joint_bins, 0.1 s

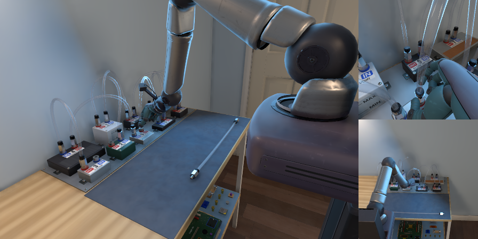R joints 11 64 -9 95 -10 -31 66, 660 -150 61, 50 35 -79, 59 -81 2, 16, tips 17 25 107, 18 68 108, 6 44 66, -10 42 58, -22 40 52. Torso joints 754. Base. Camera 82 497 451, 46 -79 -40, -87 -49 -3

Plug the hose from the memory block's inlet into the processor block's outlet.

128 127 128 128 128 129 128 38 128 128 128 128 128 128 128 128 131 128 126 130 128 128 130 128 128 128 128
